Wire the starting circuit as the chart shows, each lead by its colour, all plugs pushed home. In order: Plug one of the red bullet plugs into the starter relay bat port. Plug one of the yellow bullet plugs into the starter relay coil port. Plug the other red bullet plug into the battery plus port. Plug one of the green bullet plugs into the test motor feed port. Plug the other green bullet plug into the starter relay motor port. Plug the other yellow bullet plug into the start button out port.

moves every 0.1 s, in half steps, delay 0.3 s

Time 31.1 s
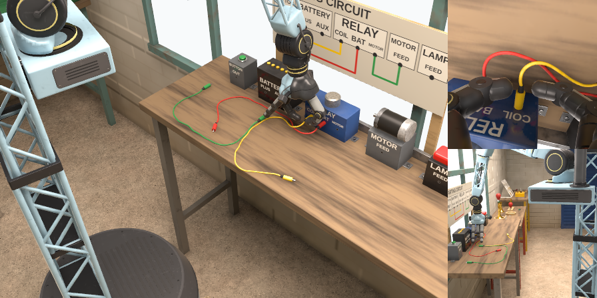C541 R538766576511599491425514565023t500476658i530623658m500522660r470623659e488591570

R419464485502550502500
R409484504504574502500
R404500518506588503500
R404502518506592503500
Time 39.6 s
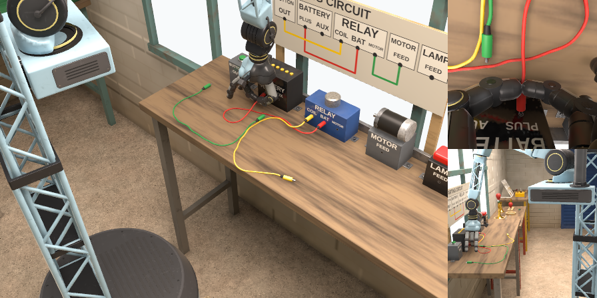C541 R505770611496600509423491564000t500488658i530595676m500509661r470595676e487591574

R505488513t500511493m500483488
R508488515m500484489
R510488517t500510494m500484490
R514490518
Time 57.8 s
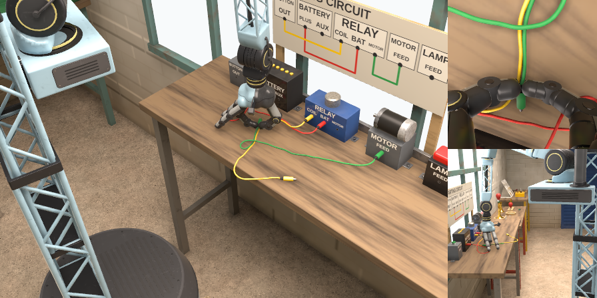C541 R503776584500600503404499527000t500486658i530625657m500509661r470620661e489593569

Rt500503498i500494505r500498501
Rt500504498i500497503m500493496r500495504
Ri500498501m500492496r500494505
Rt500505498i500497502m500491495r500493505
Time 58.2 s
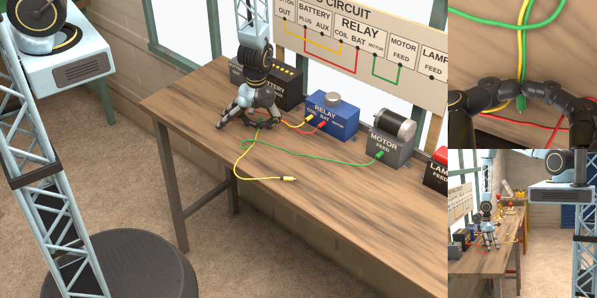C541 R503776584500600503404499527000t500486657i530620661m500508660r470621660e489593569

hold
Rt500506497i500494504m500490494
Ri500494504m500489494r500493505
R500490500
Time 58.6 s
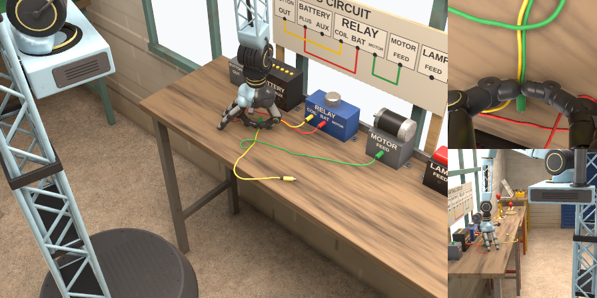C541 R503776584499600503404498527000t500486657i530616664m500508660r470617663e490593568

R500470500t500507496i500495504m500488492r500493505
R502454500t500508496i500496503m500487492r500494504
R500450500t500509495i500496502m500486491r500496503
R500462500
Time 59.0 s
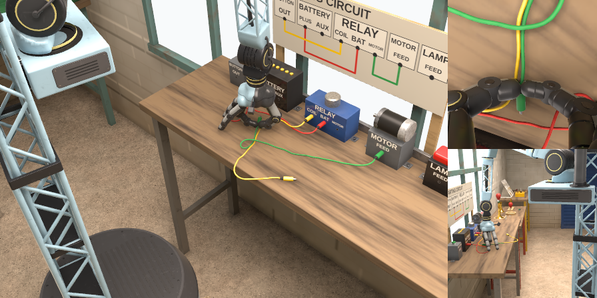C541 R503774584499600503404498527000t500486658i530611668m500508660r470611667e489591567

R500482500t500510495i500497501m500484490r500497502
R498496500
Rt500510494i500498502m500483489
Rt500511493i500498502m500482488r500497501
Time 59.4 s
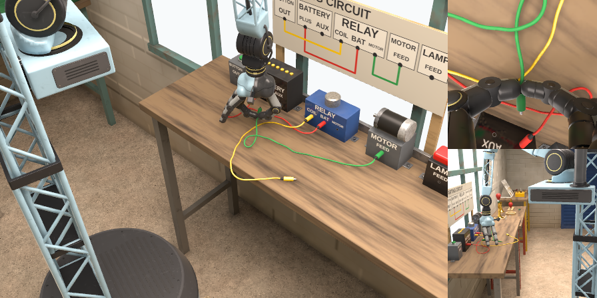C541 R503766584500600503404499527000t500486658i530606670m500508661r470607670e486584564

R502498498
R511486493500504502500t500512493i500496502m500480487r500496502
R522472484502506504500
R540476468503510508500t500513492i500497501m500479486r500497502e509498402
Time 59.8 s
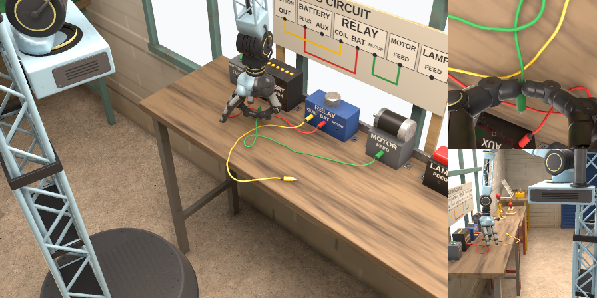C541 R503766584500600503404499527000t500487658i530604672m500508661r470604672e486584564

R553490458505514511500i500497501m500478485r500497502e516520391
R559498454507516513500e516530391
R570498445508518515500t500514491i500497501m500477484r500497501e512534391
R582500434510520517500t500515491i500497501m500476483r500497501e511550384
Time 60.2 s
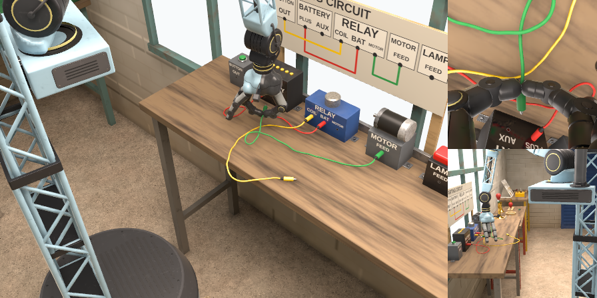C541 R510762579495600504406494534000t500487658i530600674m500508661r470601674e488584547

R592500428512524517500e509564378
R595502426514524518500i500498501r500498501e505572382
R594502428514524518500e502582392
R592506432514524516500e500588407
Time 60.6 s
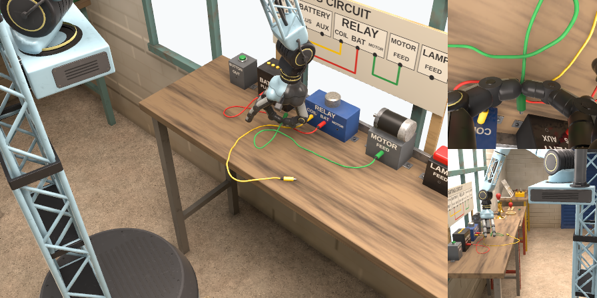C541 R527762566484598512414480546000t500487658i530596675m500508661r470597675e490593524

R582516449513522513500e505588440
R568528469509516509500e509584471
R547536497506510505500
R529538511504506502500
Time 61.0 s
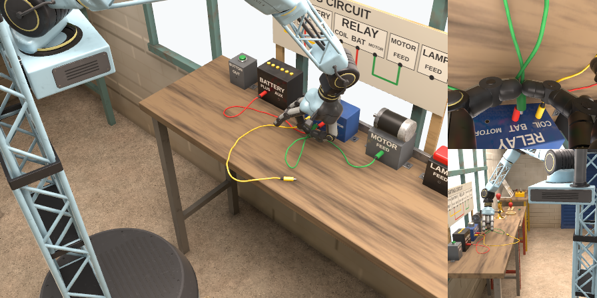C541 R545763553476594525426465557000t500487658i530595676m500508661r470596676e491611506

R513526511
R503510506
hold
hold
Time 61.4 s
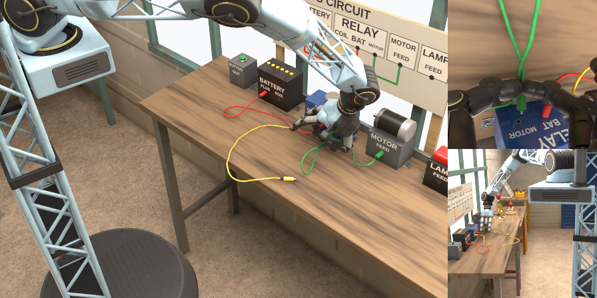C541 R553770553474592530430461560000t500487658i530595676m500508661r470596676e493624506

hold
R507502507500500498500
R515502514
R516502516
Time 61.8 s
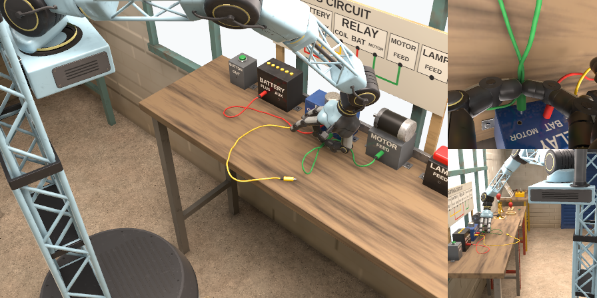C541 R552770553474592529430461560000t500487658i530595676m500508661r470596676e493624506

R515500514
R511500511
R509500509
R505500507
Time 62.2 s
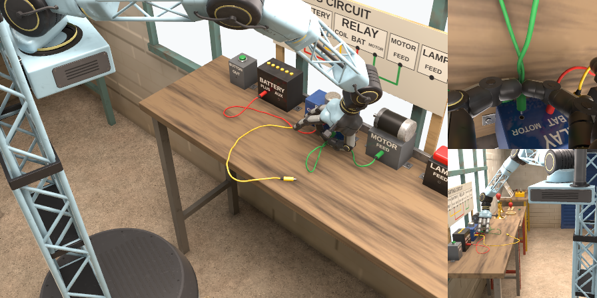C541 R556770556475592530429462560000t500487658i530595676m500508661r470596676e494625508

hold
hold
hold
R502496504t500513492i500499501m500478485r500499501
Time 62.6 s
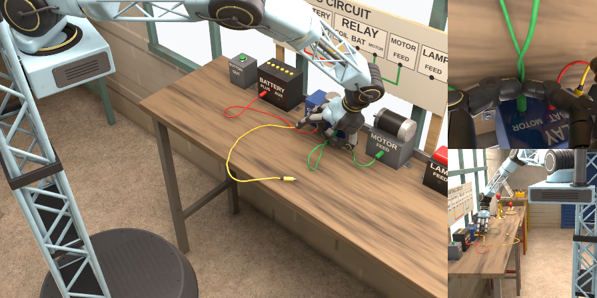C541 R557770557475592530429462559000t500487658i530595676m500508661r470596676e495626510

R503492508t500512493m500480487
R505490513t500511493m500481488
R506488515m500482489r500499500
R510488517t500510494m500483489
R512488519
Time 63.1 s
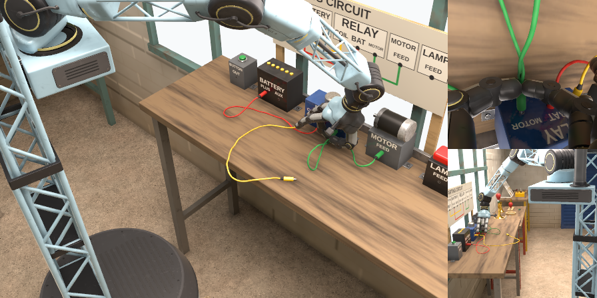C541 R556769558475592529430462560000t500487659i530594676m500508662r470595677e495626510

R514488520m500484489
R514492520m500484490
R512494517
hold
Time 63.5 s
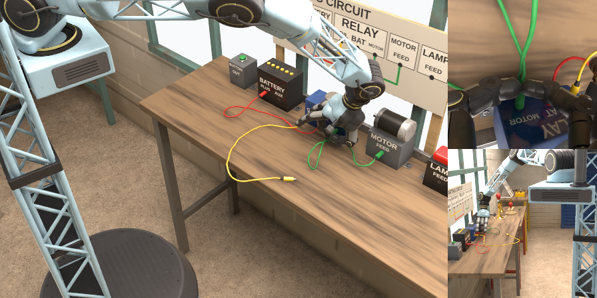C541 R557768559474592529430461560000t500486659i530594677m500508662r470594677e495625511

hold
R509496511
R505498507m500485490
R502500502
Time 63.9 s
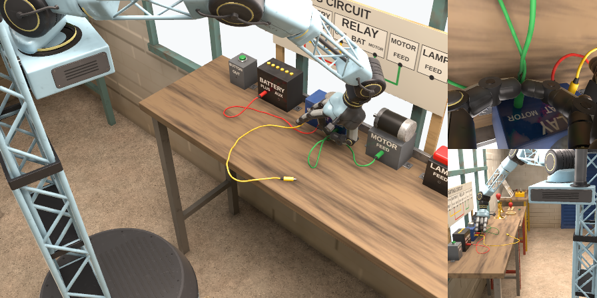C541 R557767559474592529430461560000t500486660i530594677m500508662r470594676e495625511

R498500498
R498500496
R498500498
hold
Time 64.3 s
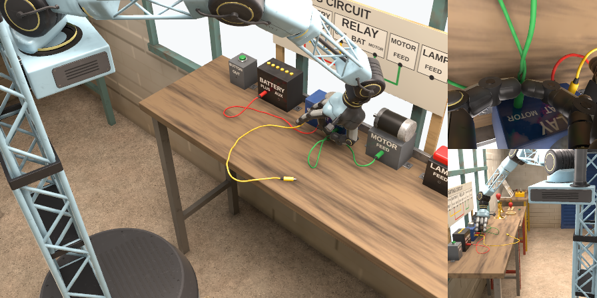C541 R557768559475592529430462560000t500486660i530594677m500508662r470594676e495624511

R498500498
Rt500510494i500501500r500501500
R500500498t500505495i500508496m500492493r500508496
Rt500496499i500517491m500504497r500517491
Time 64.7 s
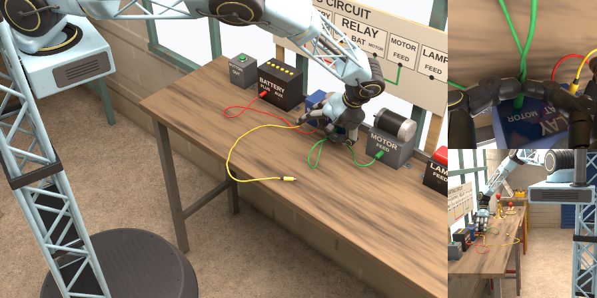C541 R557768559475592529429462560000t500486660i530594677m500508662r470594676e495624511

Rt500490499i500522486m500513499r500522486
R498498498t500489500i500520486m500514500r500520486
R498498500t500492500i500515488r500515489
R496496500m500505500
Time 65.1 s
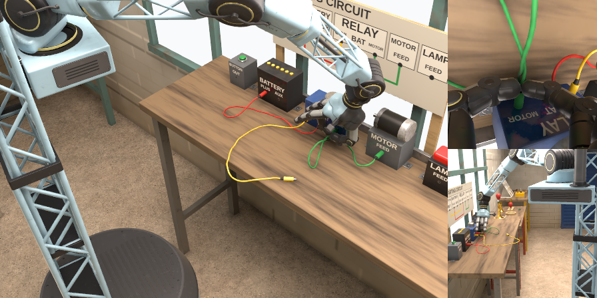C541 R557768559475592529429462560005t500483658i530609669m500512659r470609669e495625510

R492476495r500504497
R485454486500502498500r500501499
R465444466494516495500
R442454443489532493500
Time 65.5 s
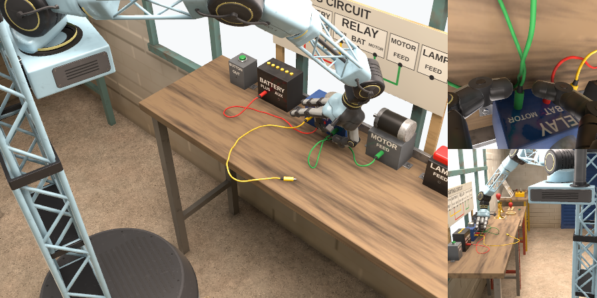C541 R556766558475592530430462560024t500476658i530624657m500522660r470624657e494623509

R424472425483548490500
R415492416479558488500r500502498
R411502412475566489500
R411504412475566491500
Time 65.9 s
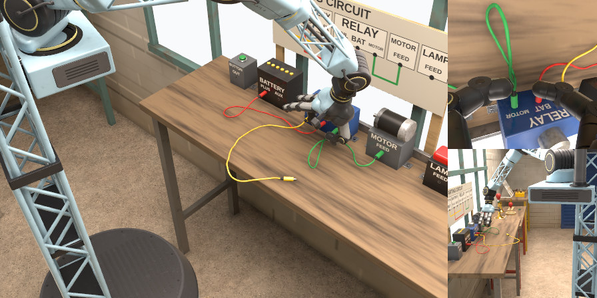C541 R544757545489596526446472579024t500475658i530624657m500522660r470623659e487602503

R415508416474564495500r500503497
R422516423474560499500
R449528448478546502500
R478536478486528502500
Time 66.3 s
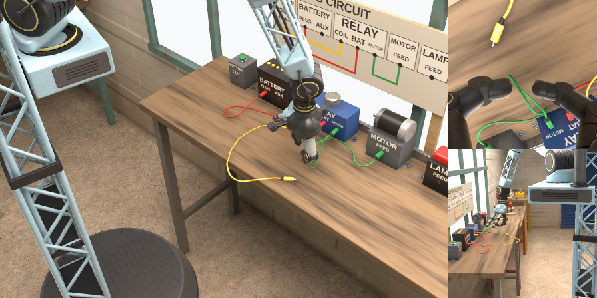C541 R528758529502599513482488598024t500475658i530624657m500522660r470623659e482583509

R495530493492514503500
hold
hold
hold
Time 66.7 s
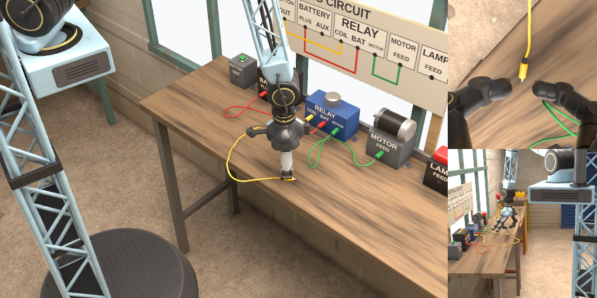C541 R521765521503600501508499600024t500475658i530624657m500522660r470622659e486584521

hold
hold
R489520505500494500500t500503500m500497500r500502498
R481538510500488500500t500505500m500495500
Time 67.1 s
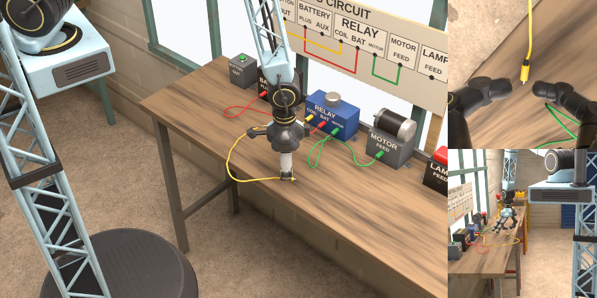C541 R521764522503600501507499600024t500475658i530624657m500522660r470622659e486584523

R479548510500488500500t500502499m500497499
R487544507500492500500t500507496i500498503m500489494r500500499
R492538503500496500500t500501500i500501500m500498500r500503497
R498528500t500503498i500499502m500495498r500503497
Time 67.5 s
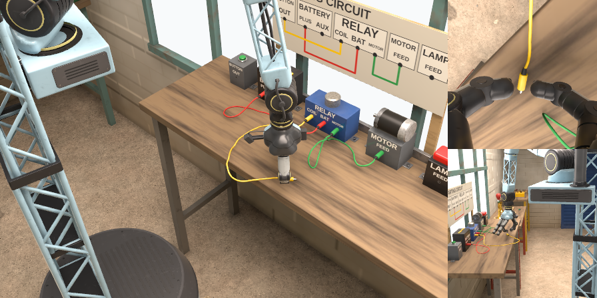C541 R518772523503600501500499600017t500479658i530624657m500519659r470621660e488589523

R498516500t500508496i500494505m500488494r500501499
Rt500499500i500500499m500501501r500505495
Rt500498502i500504497m500506504r500503498
Rt500496503i500504496m500510505r500505495
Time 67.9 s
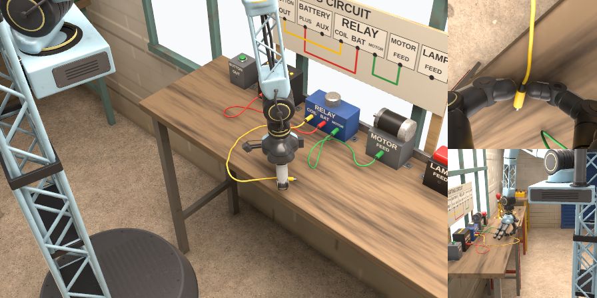C541 R517777523503600501499499600002t500484655i530620661m500509655r470619662e491595523

Rt500498502i500505495m500505502
Ri500502498r500504496
hold
hold
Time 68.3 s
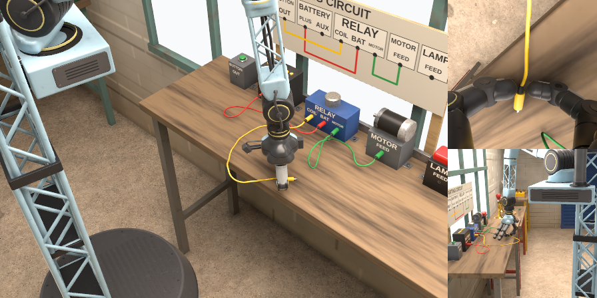C541 R517777523503600501499499600014t500481658i530623658m500518660r470622659e491595523

R502500496
R503500494t500504500m500497500
Rt500506500m500495500
hold
Rt500504500m500495500
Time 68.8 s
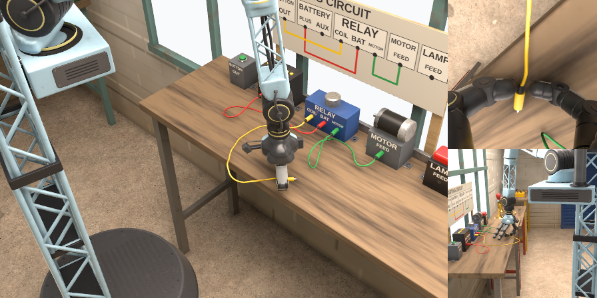C541 R518777523503600501499499600014t500480658i530625657m500518660r470624657e491595523

Rt500503500m500495500
Rt500501500m500498500
Rt500504497i500497502m500492495r500498502
Rt500510494i500493506m500484490r500494505
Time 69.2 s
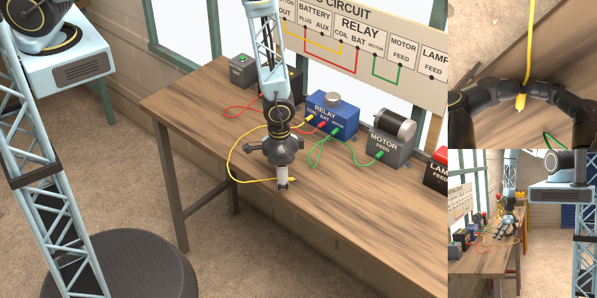C541 R518777523503600501499499600003t500486658i530625657m500512660r470624657e491595523

Rt500514491i500493506m500477485r500493506
Rt500513492i500492506m500480487r500492506
R500488500t500510494i500492506m500484490r500492506
R500468500t500511494i500492506m500482489r500492506
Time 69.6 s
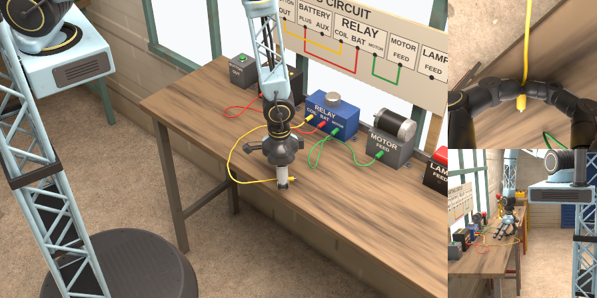C541 R518777523503600501499499600000t500488657i530620661m500509659r470620661e491595523

R500446502i500492505r500492505
R497430506500498500500t500512493i500492505m500481488r500492505
R492428521500494500500i500492505m500480487r500492505
R479438548502490502500t500513492i500492505m500479486r500492505
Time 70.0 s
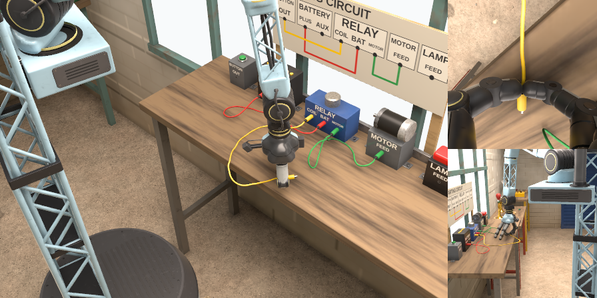C541 R518771523503600501499499600000t500488657i530611667m500510660r470610668e488589522

R467456581502484502500i500492504m500478486r500492504
R458478604502478500500i500493504m500478485r500494503
R451494613502474500500t500514491i500494503r500495502
R451500615502474502500
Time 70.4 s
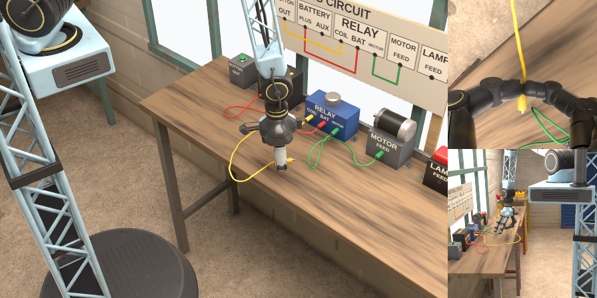C541 R514758532503600502492498600000t500488657i530601673m500510660r470601674e483577528

R451500615502476502500
R451502617502476502500
R449500617502474500500i500499500m500477485r500498501
R451500617504474500500
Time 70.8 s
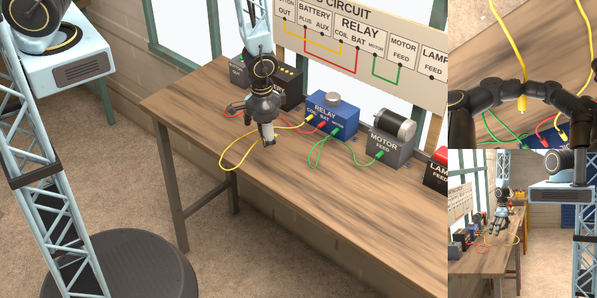C541 R505758553502600503476497597000t500488657i530596676m500509660r470596675e483574546

R449500617504476502500
R451500615504476502500
R451500617502474502500
R451500617502474502500
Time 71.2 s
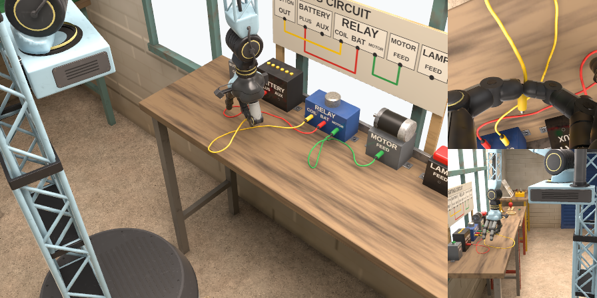C541 R494758577501600505459496591000t500488657i530595676m500509660r470595676e481574566

R451500617502474502500
R451500615504476500500
R453502614504476500500
R456506610502476502500
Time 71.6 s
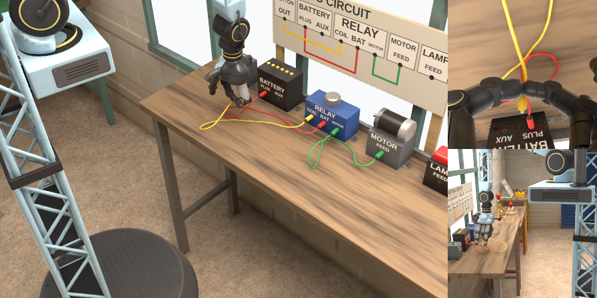C541 R483758604498600506441494581000t500488657i530595676m500509660r470594676e475574586

R469518595502478502500
R488536569502484500500e490538555
R505546543502490500500e504546539
R513546526502494500500e514546522
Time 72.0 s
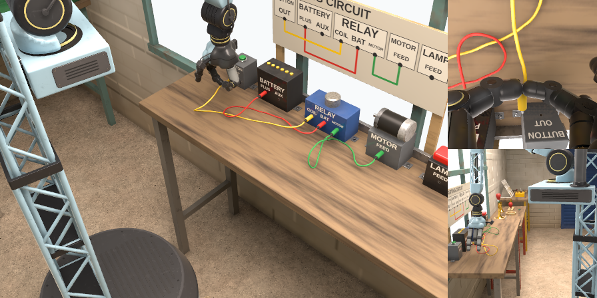C541 R474759625496600507430492571000t500488657i530595676m500509660r470594676e468577602

R513534513500496500500e515536508
R508518505500498500500e510518501
hold
R500498500
